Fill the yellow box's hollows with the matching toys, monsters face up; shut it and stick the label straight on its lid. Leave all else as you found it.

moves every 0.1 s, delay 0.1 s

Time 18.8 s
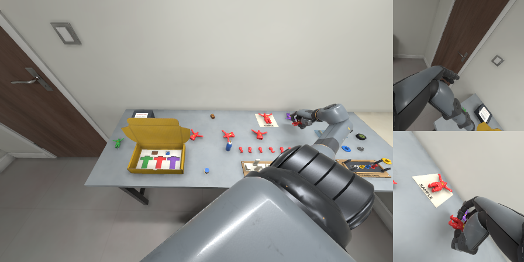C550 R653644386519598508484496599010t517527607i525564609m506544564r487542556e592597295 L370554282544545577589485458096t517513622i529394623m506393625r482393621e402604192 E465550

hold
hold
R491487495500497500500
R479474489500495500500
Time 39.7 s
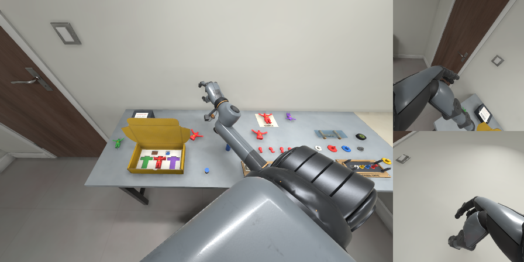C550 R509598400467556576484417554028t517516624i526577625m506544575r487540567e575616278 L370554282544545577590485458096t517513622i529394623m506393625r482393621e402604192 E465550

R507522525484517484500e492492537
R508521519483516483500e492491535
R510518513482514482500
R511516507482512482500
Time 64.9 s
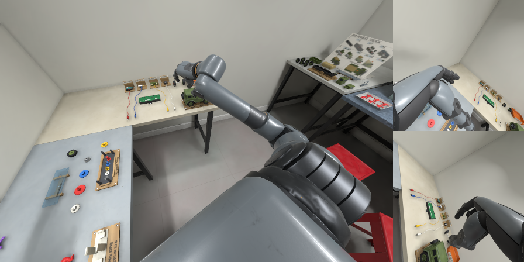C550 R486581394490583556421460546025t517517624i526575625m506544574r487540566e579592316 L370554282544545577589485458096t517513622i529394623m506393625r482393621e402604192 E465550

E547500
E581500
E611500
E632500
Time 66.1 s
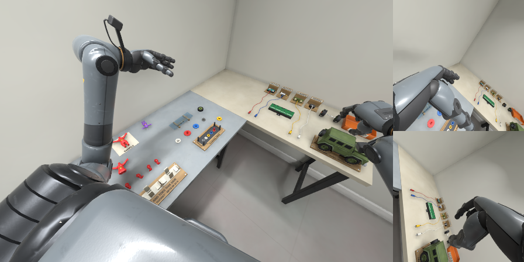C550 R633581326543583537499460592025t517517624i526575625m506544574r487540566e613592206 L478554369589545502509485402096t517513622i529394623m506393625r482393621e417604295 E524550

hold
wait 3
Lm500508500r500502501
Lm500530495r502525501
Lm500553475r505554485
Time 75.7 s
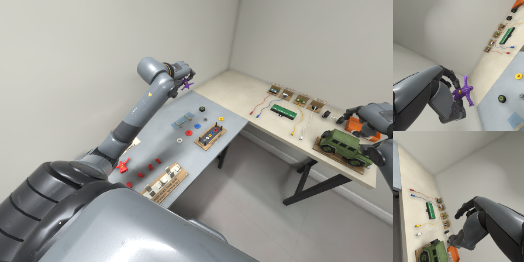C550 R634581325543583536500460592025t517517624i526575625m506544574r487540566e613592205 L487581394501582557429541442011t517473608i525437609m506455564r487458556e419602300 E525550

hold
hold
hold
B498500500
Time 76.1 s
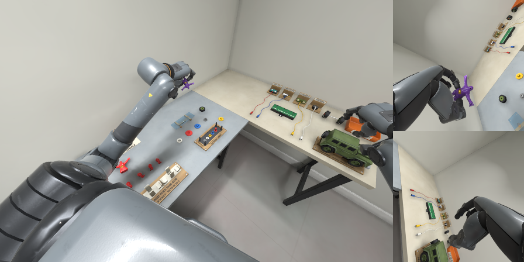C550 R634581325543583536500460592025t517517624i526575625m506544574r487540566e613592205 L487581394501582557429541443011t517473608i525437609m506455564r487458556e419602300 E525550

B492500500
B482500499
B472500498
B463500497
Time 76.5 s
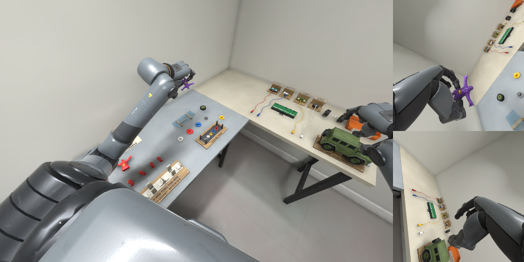C550 R634582324543583536500460592025t517517624i526575625m506544574r487540566e613592205 L487582394501583557429540442011t517473608i525437609m506455564r487458556e419602300 E525550

B456500496
B449500496
B443500495
B438501495
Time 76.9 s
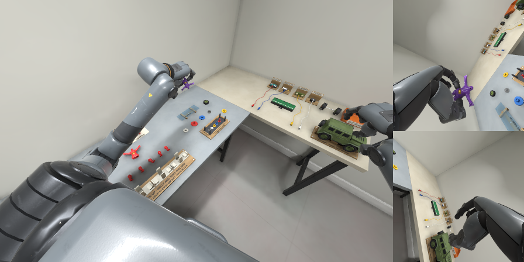C550 R634582324543583536500460592025t517517624i526575625m506544574r487540566e613592205 L487582394501582557429541442011t517473608i525437609m506455564r487458556e418602300 E525550

B434501495
B432500497
B431500499
B431500497
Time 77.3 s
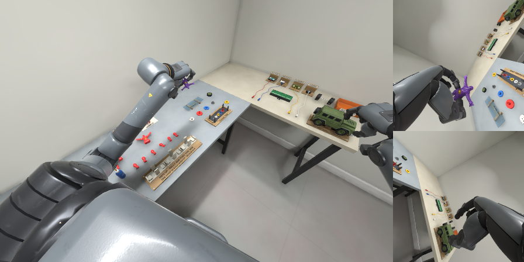C550 R634581325543582537500460591025t517517624i526575625m506544574r487540566e615592209 L487581394501582557429541443011t517473608i525437609m506455564r487458556e420602304 E525550

B432500496
B435500496
B440500496
B446500496
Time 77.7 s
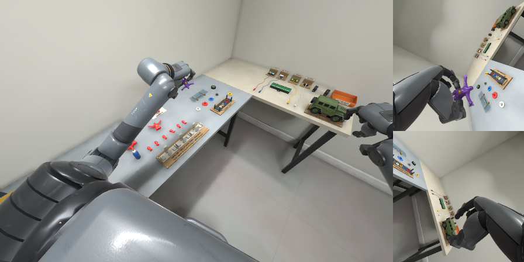C550 R634581325543582537500460591025t517517624i526575625m506544574r487540566e615592209 L487581394501582557429541443011t517473608i525437609m506455564r487458556e420602304 E525550

B452500497
B459500498
B467500498
B476500499
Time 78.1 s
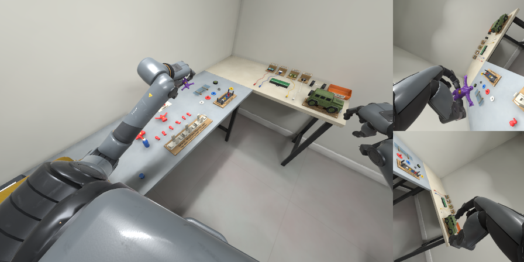C550 R634581325543582537500459591025t517517624i526575625m506544574r487540566e613592206 L487581394501582557429541443011t517473608i525437609m506455564r487458556e419602301 E525550

B485500499
B494500501
B499500506
B499500514
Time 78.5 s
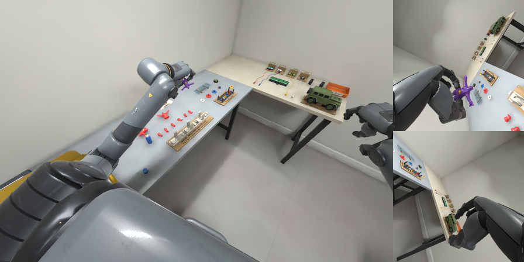C550 R634581325543582537500460591025t517517624i526575625m506544574r487540566e613592206 L487581394501582557429541443011t517473608i525437609m506455564r487458556e419602301 E525550

B497500524
R498498499 L497499498 B495500533
R497498499 B494500541
L498499500 B493500548
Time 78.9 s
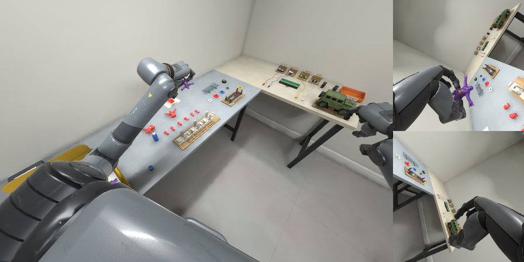C550 R634581325543583537500460592025t517517624i526575625m506544574r487540566e613592204 L487581394501582557429541442011t517473608i525437609m506455564r487458556e420602302 E525550

B492500554
R500500501 B491500560
L499500499 B489500566
R499499500 B489499571
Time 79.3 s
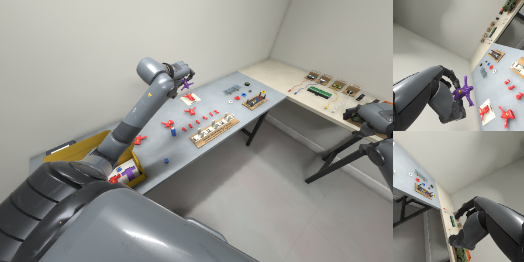C550 R634581325543583536500460592025t517517624i526575625m506544574r487540566e613592203 L486581394501582557429541442011t517473608i525437609m506455564r487458556e421602302 E525550

B488499575
Lt501496498i499504499r500499500 B488499579
R500500500 L500500500 B487499581
B487499583
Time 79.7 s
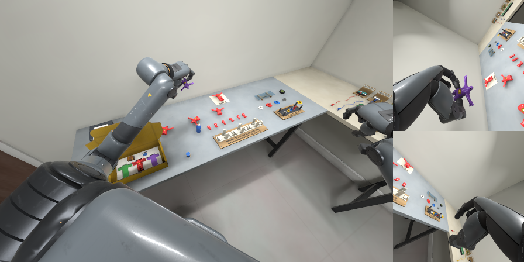C550 R634581325543583536500460592025t517517624i526575625m506544574r487540566e613592203 L486581394501582557429541442011t517473608i525437609m506455564r486457556e421602303 E525550

B487499583
Lt501495498i500505498 B487499583
R500500500 B488499582
B488499579
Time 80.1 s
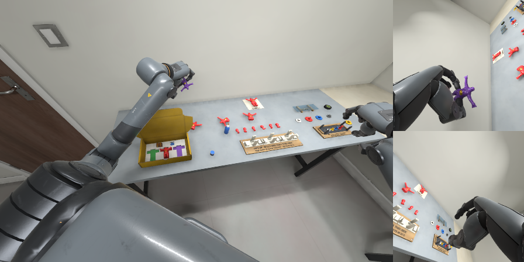C550 R634581325543583536500460592025t517517624i526575625m506544574r487540566e613592203 L486581394501582557429541443009t517472607i525438609m506455564r486457556e421602303 E525550

B488499575
B489499571
B490499566
B490499561
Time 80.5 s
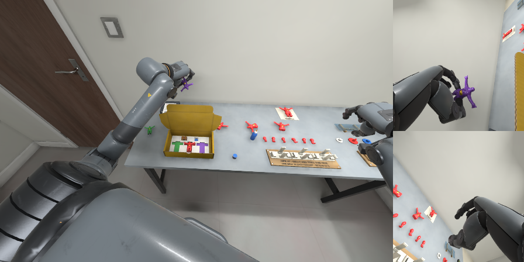C550 R634581325543583536500460592025t517517624i526575625m506544574r487540566e613592203 L486581394501582557429541443009t517472608i525438609m506455564r486457556e421602302 E525550

R501501499 B491499554
B493499547
B494499539
R501500500 L502500500 B495500532
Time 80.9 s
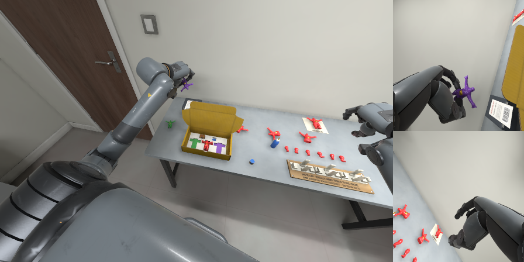C550 R634581325543583536500460592025t517517624i526575625m506544574r487540566e613592204 L486581394501582557429541443009t517472608i525438609m506455564r486457556e420602301 E525550

B496500524
R501500499 B498500515
R502500498 L502500500
hold
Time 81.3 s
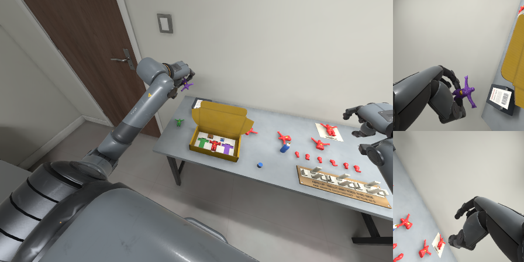C550 R634581325543583536500460592025t517517624i526575625m506544574r487540566e613592205 L487581394501582557429541443009t517472608i525438609m506455564r486457556e419602300 E525550

R501500500
hold
hold
hold
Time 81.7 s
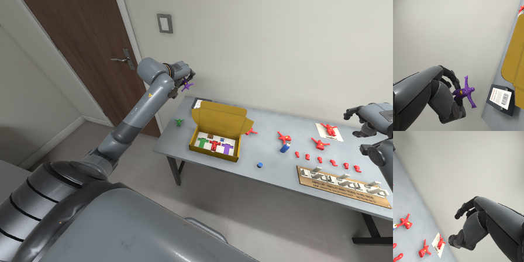C550 R634581325543583536500460592025t517517624i526575625m506544574r487540566e613592205 L487581394501582557429541442009t517472608i525438609m506455564r486457556e419602300 E525550

E493500
E471500
E441500
E417500
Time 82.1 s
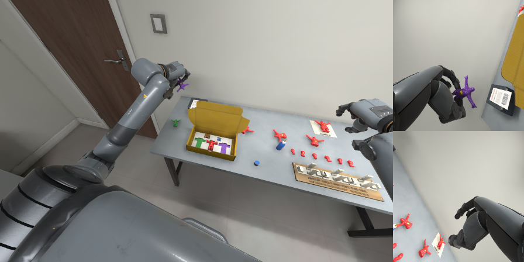C550 R624581338539583541490460591025t517517624i526575625m506544574r487540566e615592217 L471581392495582557435541436009t517472608i525438609m506455564r486457556e412602292 E519550

E413500
E432500
hold
hold
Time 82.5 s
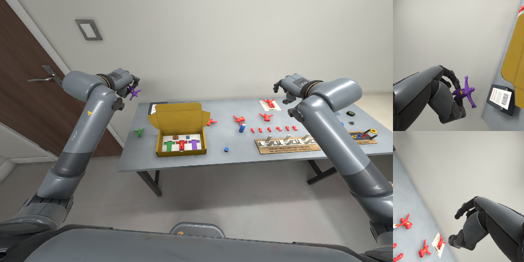C550 R585581371525583551463460584025t517517624i526575625m506544574r487540566e614592253 L422581375478582553458541419009t517472608i525438609m506455564r486457556e398602262 E501550

hold
hold
hold
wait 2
R490510495500498498500t500503499i500496499
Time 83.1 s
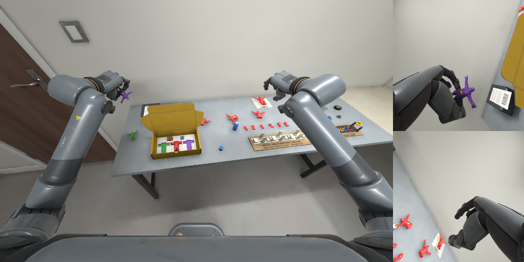C550 R582581372524583551461460583025t517517624i526575625m506544574r487540566e613592255 L419581373477582552460541418009t517472608i525438609m506455564r486457556e397602260 E500550

R479521489499496496500t500507499i499492499m500500499r500500499
R469530484499493493500t500502500i500497500m500500501r500500501
R462536481499492492500i500501500
R459540479499491491500m500500501r500500501
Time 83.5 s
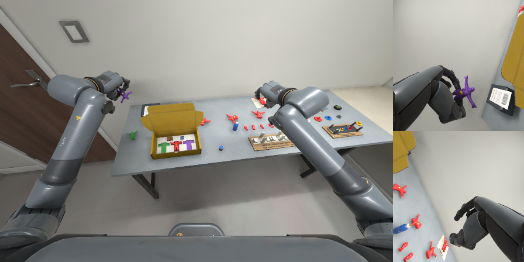C550 R572591367526581552452464580019t517521623i526570625m506544575r487540567e612595252 L419581373477582552460541418009t517472608i525438609m506455564r486457556e397602260 E500550

R458541478498491491500i500502500
R458541479498491491500t500499500
R458541479498491492500
R459541479498491492500
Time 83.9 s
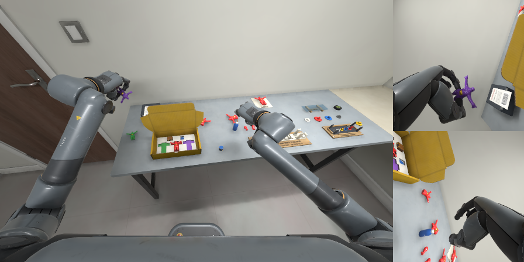C550 R554609358530579554438473574021t517520624i526573625m506544575r487540567e608601247 L419581373477582552460541418009t517472608i525438609m506455564r486457556e397602260 E500550

R459542479499491492500
R463542481499492492500
R469541484499493494500
R480537490499495496500
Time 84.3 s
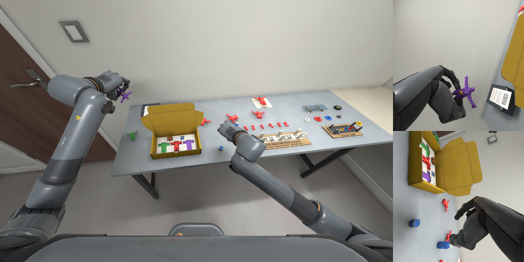C550 R538627350533576556427483566022t517520624i526573625m506544575r487540567e602608245 L420581373477582552460541418009t517472608i525438609m506455564r486457556e397602260 E500550

R491532495
R498520498499499500500
hold
hold
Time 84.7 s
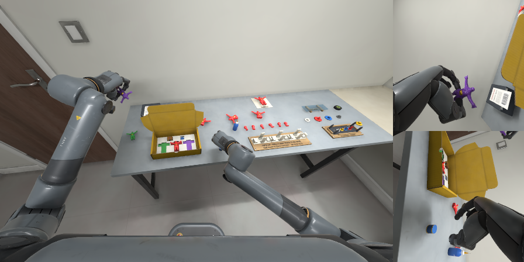C550 R534638348533575557424485563022t517520624i526573625m506544575r487540567e597611242 L419581373477582552460541418009t517472608i525438609m506455564r486457556e397602260 E500550

hold
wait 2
R500510502
R501520504
R501523504
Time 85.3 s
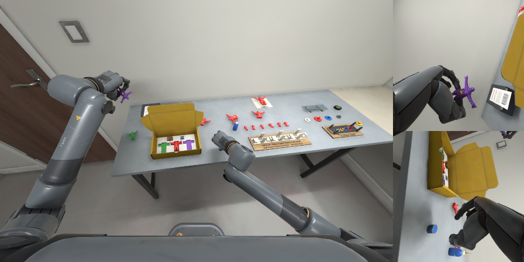C550 R534639348533576557424485564022t517520624i526573625m506544575r487540567e597611242 L419581373477582552460541418009t517472608i525438609m506455564r486457556e397602260 E500550

R501522504
R500520502
R500518501
R500516500
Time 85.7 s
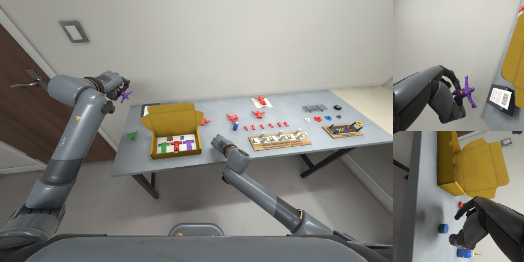C550 R535649350533576557424485564022t517520624i526573625m506544575r487540567e594613240 L419581373477582552460541418009t517472608i525438609m506455564r486457556e397602260 E500550

R500513500
R501508500
hold
hold
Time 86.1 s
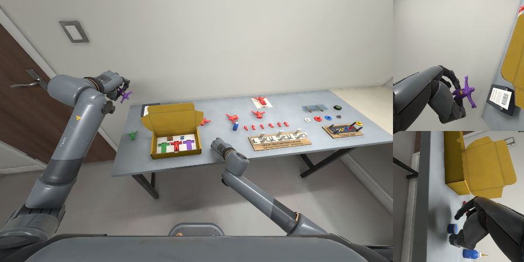C550 R535655350533576557424485563022t517520624i526573625m506544575r487540567e592615239 L420581373477582552460541418009t517472608i525438609m506455564r486457556e397602260 E500550

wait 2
Rt500505500i500495500
hold
Rt500505500i500495500
Rt500504500i500495500
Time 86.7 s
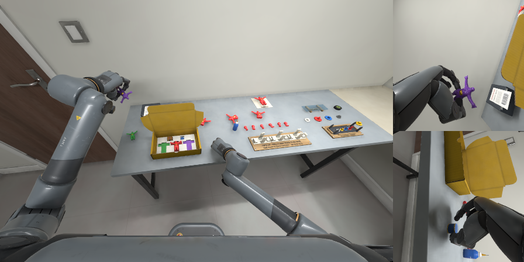C550 R535655350533576557424485564016t517524624i525569625m506544575r487540567e592615239 L419581373477582552460541418009t517472608i525438609m506455564r486457556e397602260 E500550

Rt500504500i500495500
Rt500504500i500495500
Rt500504500i500495500
Rt499500500i500499500
Rt500503499i500496499m500500499r500500499
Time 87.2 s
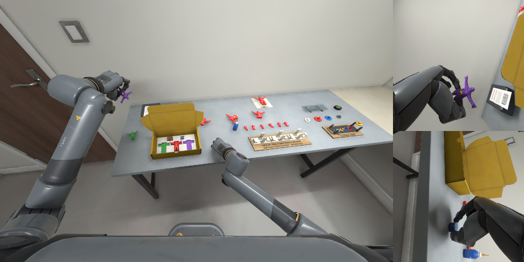C550 R535655350533576557424485563009t517528624i525563625m506544575r487540567e592615239 L419581373477582552460541418009t517472608i525438609m506455564r486457556e397602260 E500550

Rt501508498i500492497m500500497r500500497
Rt501510497i499490496
Ri499491497m500500497r500500497
R500498500t502511497i499490497m500500497r500500497
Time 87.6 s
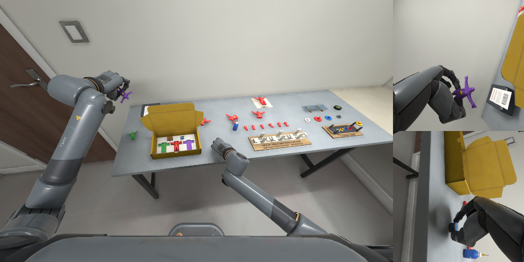C550 R535655350533576557424485564008t516528623i525562624m506544573r487540565e592615239 L419581373477582552460541418009t517472608i525438609m506455564r486457556e397602260 E500550

R500493500m500500497r500500497
R500485500m500500497r500500497
R500475500m500500497r500500497
R500470500
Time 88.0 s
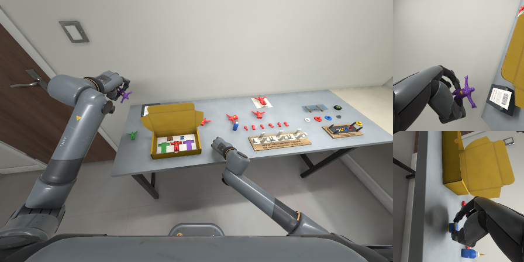C550 R535651350533576557424485563007t516529623i525562625m506544569r487540561e593614240 L419581373477582552460541418009t517472608i525438609m506455564r486457556e397602260 E500550

R500470500t503510498m500500497r500501497
R500478500
R500489500e505496505
Rm500501498r500501499
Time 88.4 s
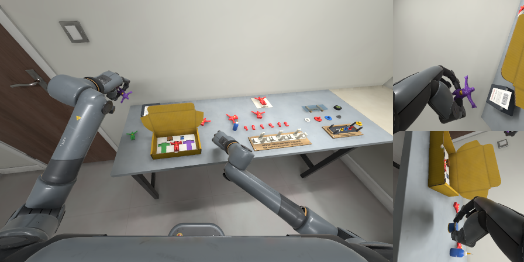C550 R535640350533576557424485563007t516529623i525562625m506544566r487541558e597611243 L419581373477582552460541418009t517472608i525438609m506455564r486457556e397602260 E500550

hold
hold
hold
R493490502500497500500
R484479505500493500500
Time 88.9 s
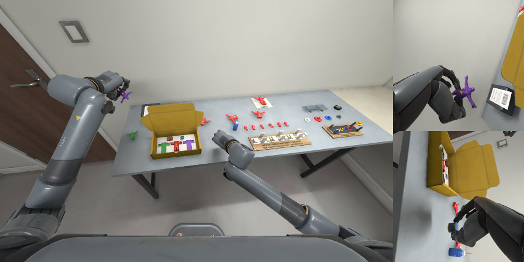C550 R534639350533576557424485563008t517529623i525562625m506545564r487542557e598610245 L419581373477582552460541418009t517472608i525438609m506455564r486457556e397602260 E500550

R475470508500489500500
R468466510500486500500
R460470512500484500500
R454478513500483500500
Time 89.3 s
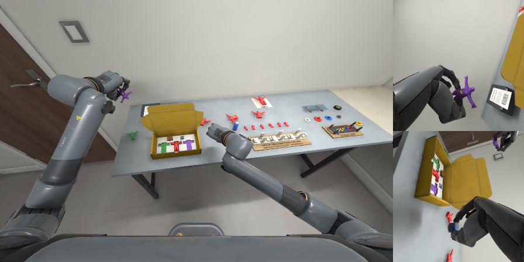C550 R524628353524575561415485551008t517529623i525562625m506545564r487542557e599607254 L419581373477582552460541418009t517472608i525438609m506455564r486457556e397602260 E500550

R451487515500483500500
R449495516500484501500
R449504515500484501500
R450511515500484501500
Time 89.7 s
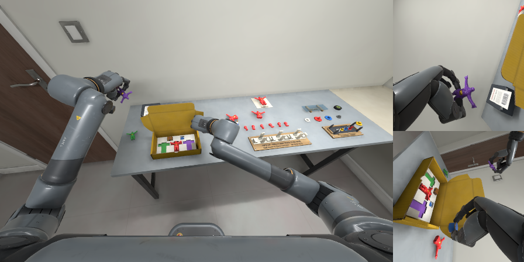C550 R503622360509575565405486529008t517529623i525562625m506545564r487542557e593603272 L420581373477582552460541418009t517472608i525438609m506455564r486457556e397602260 E500550

R455520514500485501500
R462527512500487501500
R476530507500491500500
R489527503
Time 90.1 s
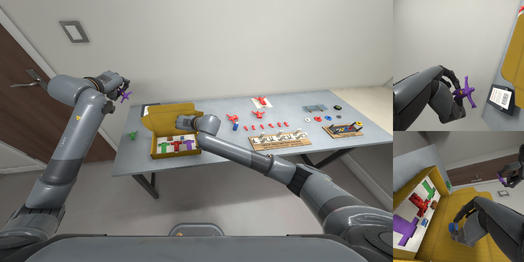C550 R482631367493576565401486507008t517529623i525562625m506545564r487542557e581600285 L420581373477582552460541418009t517472608i525438609m506455564r486457556e397602260 E500550

R497516500
hold
hold
hold
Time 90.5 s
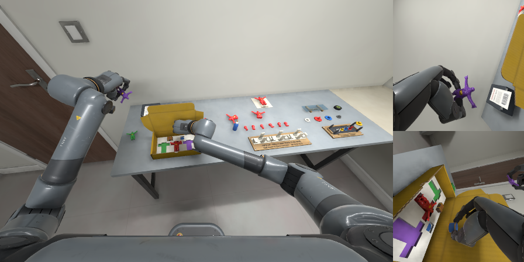C550 R480636367492576565401486505008t517529623i525562625m506545564r487542557e579602285 L419581373477582552460541418009t517472608i525438609m506455564r486457556e397602260 E500550

hold
R499508502494499497500
R499515503488499493500
R499519503488500492500
R498523502490500494500
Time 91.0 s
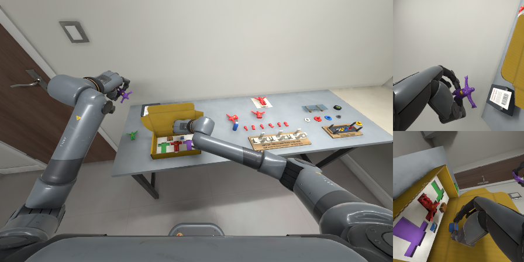C550 R480640368496581558401491505008t517529623i525562625m506545564r487542557e578598289 L419581373477582552460541418009t517472608i525438609m506455564r486457556e397602260 E500550

R499524501
R500520500498500499500
R500512499
hold
